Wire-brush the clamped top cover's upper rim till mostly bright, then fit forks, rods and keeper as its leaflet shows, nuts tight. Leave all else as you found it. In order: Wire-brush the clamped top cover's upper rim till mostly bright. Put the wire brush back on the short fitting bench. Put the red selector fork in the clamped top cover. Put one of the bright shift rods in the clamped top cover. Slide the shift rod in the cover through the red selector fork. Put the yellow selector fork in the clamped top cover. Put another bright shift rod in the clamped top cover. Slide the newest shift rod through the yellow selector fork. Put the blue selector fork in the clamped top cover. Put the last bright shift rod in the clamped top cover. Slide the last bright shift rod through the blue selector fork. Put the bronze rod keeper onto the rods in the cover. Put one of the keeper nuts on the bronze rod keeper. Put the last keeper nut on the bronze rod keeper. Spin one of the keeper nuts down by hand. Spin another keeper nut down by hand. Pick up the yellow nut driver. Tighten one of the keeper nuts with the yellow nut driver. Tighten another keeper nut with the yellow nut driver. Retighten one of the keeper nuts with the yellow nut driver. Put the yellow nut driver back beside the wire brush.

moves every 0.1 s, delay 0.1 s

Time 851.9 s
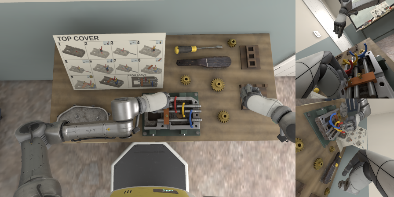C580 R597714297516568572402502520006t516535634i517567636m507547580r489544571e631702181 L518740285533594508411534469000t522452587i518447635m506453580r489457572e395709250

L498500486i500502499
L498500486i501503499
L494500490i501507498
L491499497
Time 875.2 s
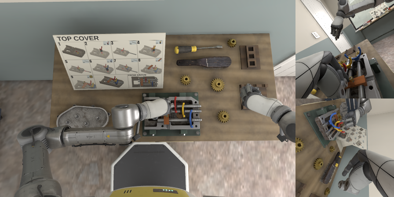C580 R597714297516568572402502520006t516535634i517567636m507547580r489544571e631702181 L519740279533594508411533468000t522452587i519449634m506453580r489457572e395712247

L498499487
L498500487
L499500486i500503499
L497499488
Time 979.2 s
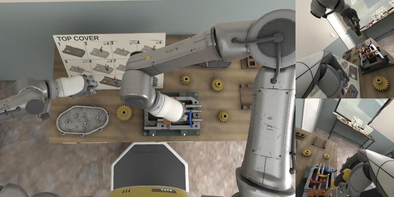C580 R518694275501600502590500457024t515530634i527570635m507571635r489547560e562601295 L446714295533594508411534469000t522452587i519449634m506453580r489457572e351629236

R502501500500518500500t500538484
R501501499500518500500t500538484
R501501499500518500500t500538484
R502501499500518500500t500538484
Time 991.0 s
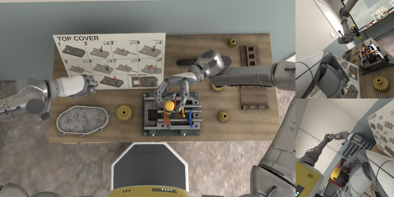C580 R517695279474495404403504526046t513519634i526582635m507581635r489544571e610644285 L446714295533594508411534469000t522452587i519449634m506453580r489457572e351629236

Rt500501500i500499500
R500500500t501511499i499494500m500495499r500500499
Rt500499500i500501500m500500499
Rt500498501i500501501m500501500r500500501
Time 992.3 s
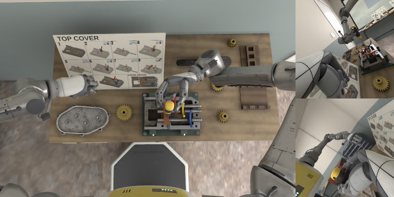C580 R517696279474495404404504526029t515528634i525573636m507574635r489544571e610644285 L446714295533594508411534468000t522452587i519449634m506453580r489457572e351629236

Rt500502500i500499500m500499500
Rt502518495i499492498m500492497r500500498
Rt504534487i498485494m499485493r500500497
Rt505541481i497479492m499480490r500500497
Rt505539482r500500497
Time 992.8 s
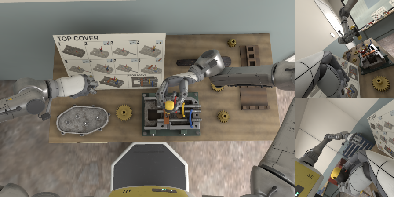C580 R517696279474495404404504526023t515531634i525571635m506571635r489544569e610644285 L446714295533594508411534468000t522452587i519449634m506453580r489457572e351629236

Rt505539482i498478492m499479490r500500497
Rt504539483m499479491r500500497
Rt504539482r500500497
Rt504539482m500480491r500501497
Rt504540482i496479493r500501497
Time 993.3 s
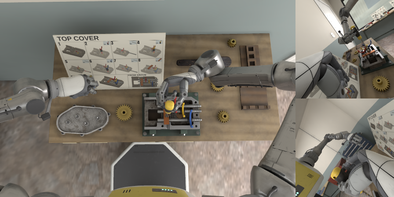C580 R517696279474495404403504526023t515531634i527570635m506570635r489544565e610644285 L446714295533594508411534468000t522452587i519449634m506453580r489457572e351629236

Rt505540482r500501497
R500498498t505540482r500501498
Rt505540482
Rt505540482r500502499
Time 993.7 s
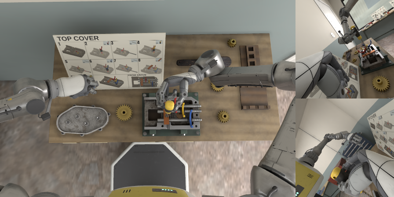C580 R517696279474495404404505526023t515531634i526570635m508570635r489545561e610644285 L446714295533594508411534468000t522452587i519449634m506453580r489457572e351629236

Rt505540482
Rt505540482
R502499495502500501500t505540482
R505498490505500503500t505540482
R506498490506504503500t505540482
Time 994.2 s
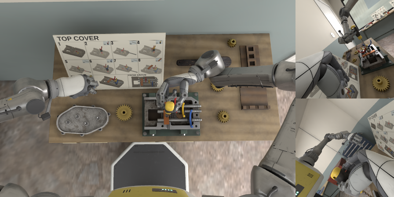C580 R517695278474496404404504526023t515531634i526570635m508570635r489547560e611644285 L446714295533594508411534468000t522452587i519449634m506453580r489457572e351629236

R505499494503510502500t505540482
R504499498501514501500t505540482
R504499498500515500500t505540482
R503499498500515500500t505540482i497479492
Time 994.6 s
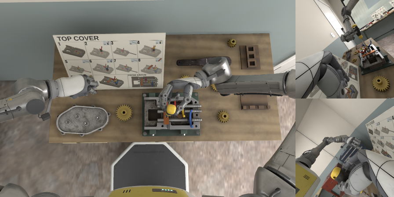C580 R519695276461500408408500539023t515531634i526570636m508571635r489547560e618644280 L446714295533594508411534468000t522452587i519449634m506453580r489457572e351629236

R502499498500515500500t505539482i496478491m498479490
R502499498500515500500t505538482
R503499497500515501500t504538483m498478489
R502500497500512501500t504536484i498475491m499477488
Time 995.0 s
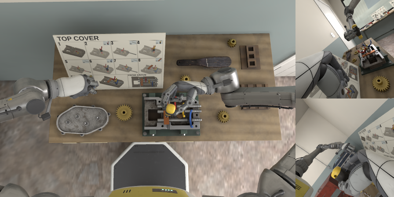C580 R519695276443500417417500557023t516534633i525572636m507572637r489547560e627645271 L446714295533594508411534468000t522452587i519449634m506453580r489457572e351629236

Rt504535485m499476488
Rt504535485
Rt504535485
R500499500500502500500t504535485i495475490
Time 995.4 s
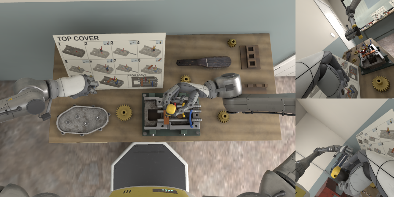C580 R519695276438500421421500562022t516534633i527573636m508572637r489547560e631646267 L446714295533594508411534468000t522452587i519449634m506453580r489457572e351629236

R500499499500506500500t504535485
R501499498500510500500t504535485
R502499497500513501500t504535485i497474490e514505482
R502499498500514501500t504535485m498475487
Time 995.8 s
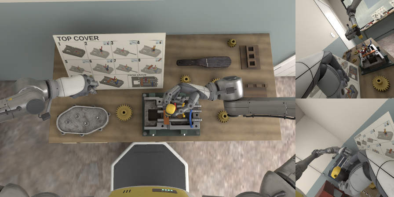C580 R519695276433500426426501567022t516534633i525573636m507573637r489547560e633646265 L446714295533594508411534469000t522452587i519449634m506453580r489457572e351629236

R501499498500514500500t504534485
R501499498500515500500t504534485
R501499498500515500500t504534486
R501499498500515501500t503534486
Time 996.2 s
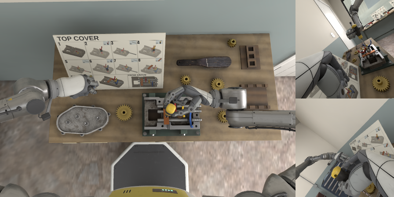C580 R519695275421500439439500579022t516534633i527573636m506573637r489547560e638649257 L446714295533594508411534468000t522452587i519449634m506453580r489457572e351629236

R501499498500511501500t503534486
Rt503534486
R500499500500504500500t503534486
Rt503534486
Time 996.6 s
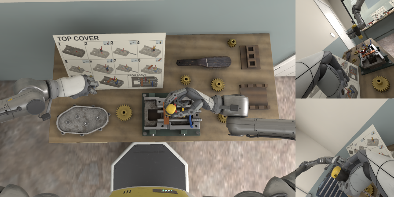C580 R519695275415500447447500585022t516534632i527573636m506573637r489547560e642652250 L446714295533594508411534468000t522452587i519449634m506453580r489457572e351629236

Rt503534486m499475486
R500499500t503533486
R500499500500505501500t503533486
R500499499500509501500t503533487
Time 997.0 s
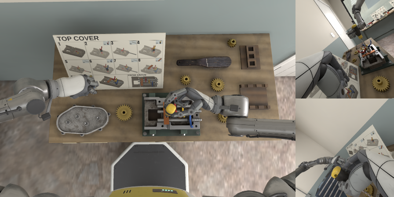C580 R519695275415500447447500585023t516534632i527573636m506573637r489547560e642652249 L446714295533594508411534469000t522452587i519449634m506453580r489457572e351629236

R501499499500512500500t503533487
R501499498501512500500t503533487
R501499498501513500500t503533487
R501499499500513500500t503533487m499474486
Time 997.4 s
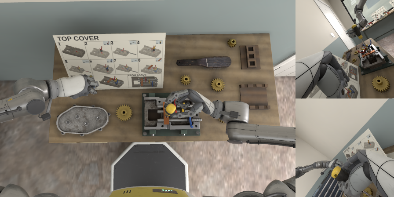C580 R519695275409500458458500591023t516534632i527573636m506573637r489547560e645656243 L446713295533594508411534469000t522452587i519449634m506453580r489457572e351629236

R501499498t503533487
R501499499500506501500t503533487
Rt503533487
Rt503533487i495473489
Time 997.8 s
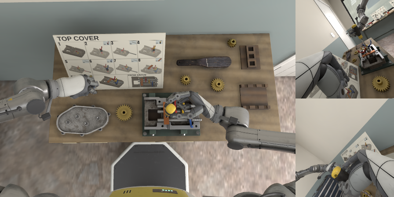C580 R519695275406500466466500594023t516534632i527573636m504572637r489547560e647660237 L446714295533594508411534468000t522452587i519449634m506453580r489457572e351629236

R501500500500502500500t502533487m501474485
R501500502500498500500t502533487
R500500503500491500500t502533487
R499500503499487500500t502534487
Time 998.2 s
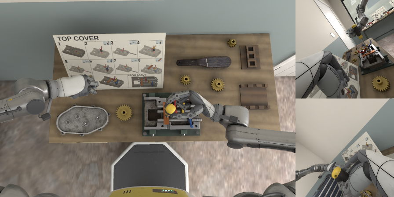C580 R519695275408500462462499592023t516533633i523572636m500571636r489547560e646660238 L446713295533594508411534469000t522452587i519449634m506453580r489457572e351629236

R499500502499485500500t502535486i499475490
R499500501499485499500t502537485i499477491
R499501500499485499500t502539484m506478488
R500500499499488499500t502540483
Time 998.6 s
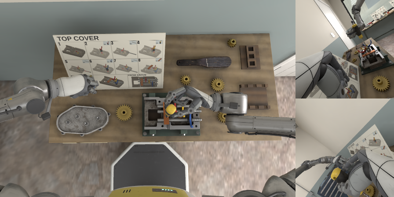C580 R519695276418500442442499582023t515529634i525569635m500568634r489547560e641653251 L446714296533594508411534468000t522452587i519449634m506453580r489457572e351629236

R501500499t502541483i498480492m503480490
Rt501540483m499482491
R500499499t502541483m499482492
Rt502541482m500481491
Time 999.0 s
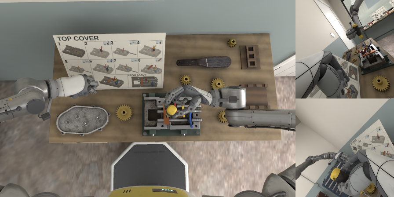C580 R519695276423500436436500577023t515529634i526568635m507568634r489547560e638650256 L446714295533594508411534469000t522452587i519449634m506453580r489457572e351629236

R500494499500500500500t502541482m499482491
R500489499t502541482
R495487501501501497500t502541483m498482492
R488489504502503494500t502541483
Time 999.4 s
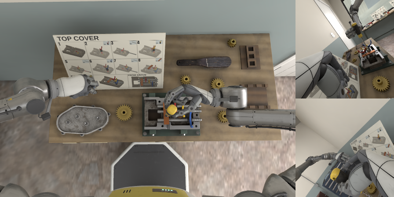C580 R519694276423500436436501577023t515529634i526568635m508568634r489547560e639649256 L446714295533594508411534468000t522452587i519449634m506453580r489457572e351629236

R481493508503505490500t502541483
R477498510503506487500t502541482
R477500510503506487500t502541482m500481491
R480501508502505488500t502541482
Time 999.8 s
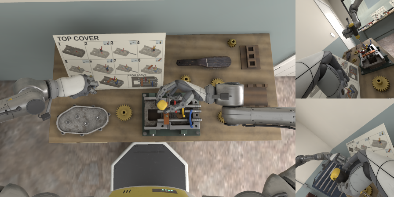C580 R510692280420514441442507581023t515529634i526568635m506569634r489547560e638647257 L446714295533594508411534468000t522452587i519449634m506453580r489457572e351629236

R487500505502503492500t502541482
R495499501501502496500t502541482m499482491
Rt502541482
Rt502541482
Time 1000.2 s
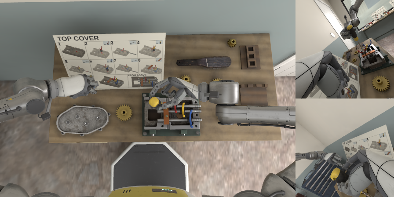C580 R506692282420523445446511583023t515529634i526568635m506569634r489547560e637651258 L446714295533594508411534469000t522452587i519449634m506453580r489457572e351629236

Rt502541482
R501500499500501500500t502541482
R502501500499503500500t502541482
R503502499499503500500t502541482
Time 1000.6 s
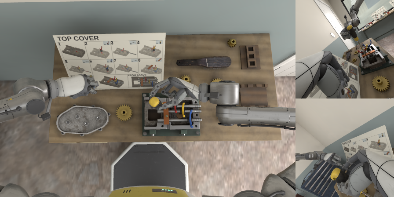C580 R506692282419523446447511584023t515529634i526568635m506569634r489547560e638652257 L446714295533594508411534468000t522452587i519449634m506453580r489457572e351629236

R502502498500503500500t501541482m500482492
R501502499501503500500t501541482
R500503499t501541482
Rt501541482
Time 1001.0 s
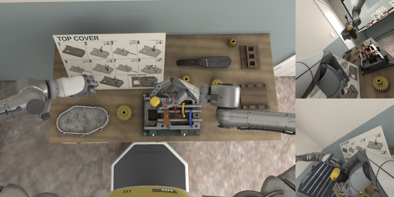C580 R507694283417523449450512586023t515529634i526568635m506569634r489547560e639658253 L446714295533594508411534468000t522452587i519449634m506453580r489457572e351629236

R499502499t501541482m500482492
Rt501541482
R500500498t501541482
R502499498t501541482
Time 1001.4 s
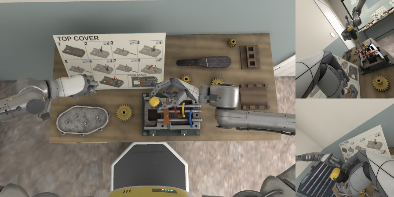C580 R506695283417523449450512586023t515529634i526568635m507569634r489547560e639660253 L446714295533594508411534468000t522452587i519449634m506453580r489457572e351629236

Rt501541482
R502500499t501541482i496480492
R502500499t501541482
R502499499t501541482i497480492
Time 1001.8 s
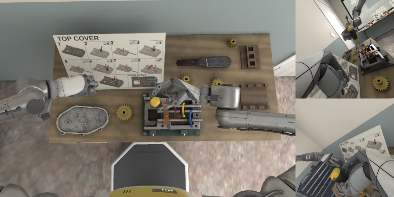C580 R507695283417523449450511586023t515529634i525568635m507569634r489547560e639659252 L446714295533594508411534468000t522452587i519449634m506453580r489457572e351629236

R502499498t501541482
R501499498t501541482
R500499500t501541482
Rt501541482
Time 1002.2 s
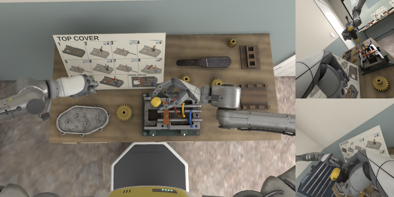C580 R507695282417523449450511586023t515529634i525568635m507569634r489547560e640658252 L446714295533594508411534468000t522452587i519449634m506453580r489457572e351629236

R500499499t501541482m499483492
R502499498500500501500t501541482
R506499498500501503500t501541482
R509498499500503505500t501541482
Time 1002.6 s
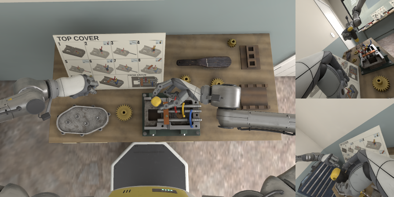C580 R508695283417522449450511586023t515529634i525568635m507569634r489547560e640658252 L446714295533594508411534468000t522452587i519449634m506453580r489457572e351629236

R510498499500504505500t501541482
R509499499500505505500t501541482
R506500499500505504500t501541482
R504500498500505503500t501541482
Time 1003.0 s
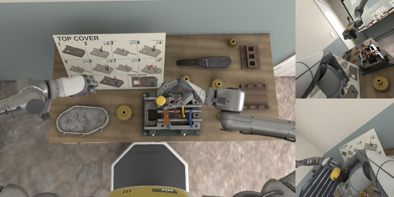C580 R511694283413517454454508589023t515529634i525568635m507569634r489547560e642662246 L446714295533594508411534468000t522452587i519449634m506453580r489457572e351629236

R503499498500505502500t501541482
R502500498500505501500t501541482
R502500498500505501500t501541482
R503499499500504502500t501541482m500483493
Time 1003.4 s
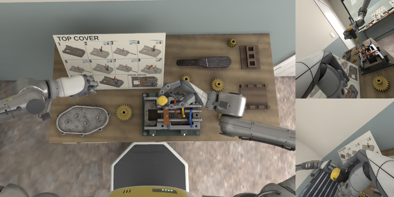C580 R512694283409514461461507592023t515529634i525568635m507569634r489547560e643671237 L446714295533594508411534468000t522452587i519449634m506453580r489457572e351629236

R504500499500503502500t501541482
R503500499500502502500t501541482
Rt501541482
Rt501541482
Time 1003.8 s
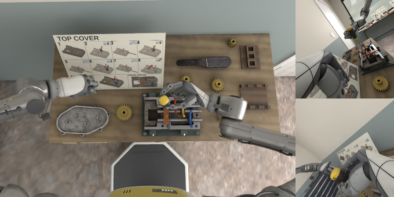C580 R513694283408512464464506593023t515530634i526568635m508569635r489547560e643676232 L446714295533594508411534468000t522452587i519449634m506453580r489457572e351629236

Rt501541482
Rt501541482
R502499499500500501500t501541482
R504500499500499503500t501541482
R505500500500498504500t501541482
R506500501500498504500t502541482
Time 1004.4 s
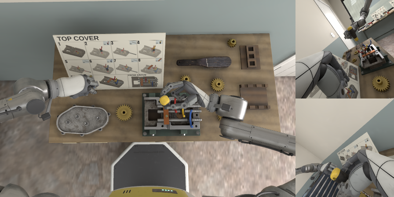C580 R514694283408510463464505593023t515530634i526568635m508569635r489547560e644675233 L446714295533594508411534469000t522452587i519449634m506453580r489457572e351629236

R507500501500498504500t502541482
R506500500499498504500t502541482
R506501500499498503500t502541482
R504501500500497502500t502541482
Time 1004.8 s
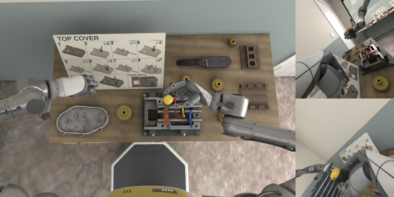C580 R516694284408505461461504592023t515530634i526568635m508569635r489547560e644668237 L446714295533594508411534468000t522452587i519449634m506453580r489457572e351629236

R501501499t502541482
R500501499t502541482
R500501499t502541482
R500501499t502541482
